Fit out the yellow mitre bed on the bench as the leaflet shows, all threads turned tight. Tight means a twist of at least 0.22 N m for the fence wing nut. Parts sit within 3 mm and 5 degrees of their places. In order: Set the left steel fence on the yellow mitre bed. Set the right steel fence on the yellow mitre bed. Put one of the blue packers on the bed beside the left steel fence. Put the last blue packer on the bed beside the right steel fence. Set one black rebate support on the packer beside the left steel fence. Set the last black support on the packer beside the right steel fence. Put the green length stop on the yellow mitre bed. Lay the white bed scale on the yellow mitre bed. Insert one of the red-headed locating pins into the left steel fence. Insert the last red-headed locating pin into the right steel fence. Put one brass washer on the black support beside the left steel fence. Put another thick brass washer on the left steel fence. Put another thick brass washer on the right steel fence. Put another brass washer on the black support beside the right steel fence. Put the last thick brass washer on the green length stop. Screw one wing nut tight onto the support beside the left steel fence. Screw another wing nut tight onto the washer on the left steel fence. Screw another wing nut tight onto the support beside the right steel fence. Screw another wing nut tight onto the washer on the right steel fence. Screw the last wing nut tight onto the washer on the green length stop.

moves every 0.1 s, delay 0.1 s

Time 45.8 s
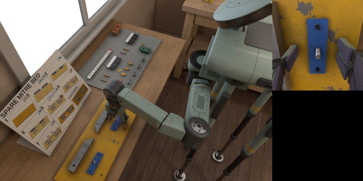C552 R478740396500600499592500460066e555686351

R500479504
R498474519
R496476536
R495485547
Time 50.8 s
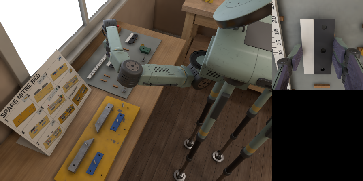C552 R467736503500600500591500458051e494674416

R496479460
R495489451
R495496448
R496499447
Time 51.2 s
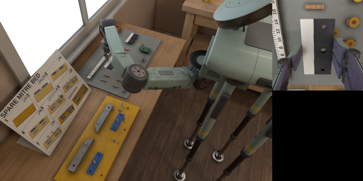C552 R466727487499600500591501458051e500670403

R496500446
R495500448
R495500449
R495500448
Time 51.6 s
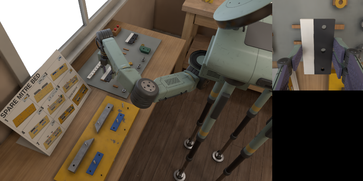C552 R464726463499600500591501458051e510672386

R496500447500499500500
R496500449
R495500449
R495500447
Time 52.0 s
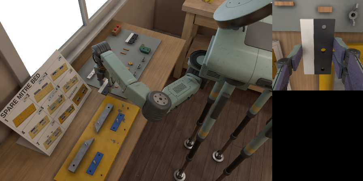C552 R462727440499600501591501459051e521675372

R495499446
R495499447499499500500
R496500449
R496500449
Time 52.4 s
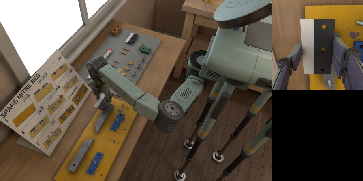C552 R459726417499600500591501459051e532677363

R495500448
R495500448
R495500447
R495500447
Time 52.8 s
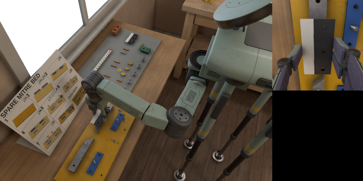C552 R457726394500600500591500459051e539680358

R495500449
R496499447499499500500
R496499447
R495500449
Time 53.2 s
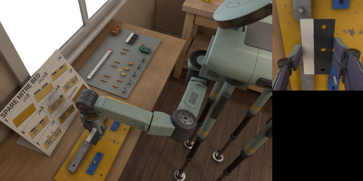C552 R455726371500600500592500460051e543681356

R495502451
R496504457
R497507469
R497509481
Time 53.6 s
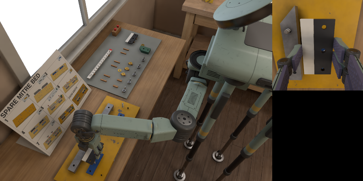C552 R453727350500600500592500460051e542682356

R498506492
hold
hold
R500500500
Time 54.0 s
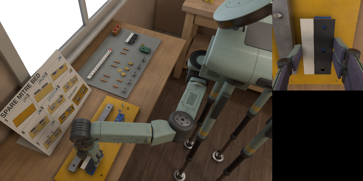C552 R453730345500600500592500460051e541684357

hold
R500502500
R499506501
R499510501
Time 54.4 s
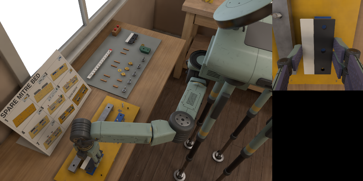C552 R453730344500600500592500460051e541684356

R500512501
R500512500
R500513500
R500510500
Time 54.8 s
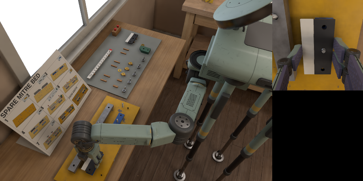C552 R452735345500600500592500460051e542686356

R500505500
hold
hold
R500501500500500500510
hold
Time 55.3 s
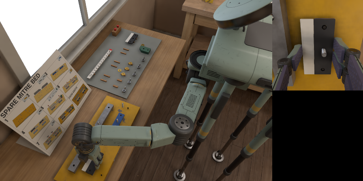C552 R452738345500600500592500460051e542688356

hold
hold
hold
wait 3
R500490501
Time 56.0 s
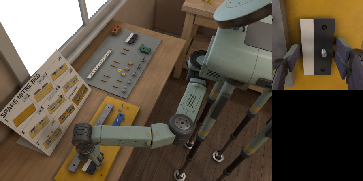C552 R452738345500600500592500460062e542688356

R501479504
R504474518
R507477534
R508485545
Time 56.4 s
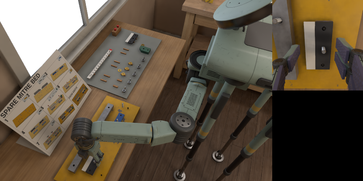C552 R453731348499600500592500460062e542684356

R510494551
R510499552
R510500553
R510500554
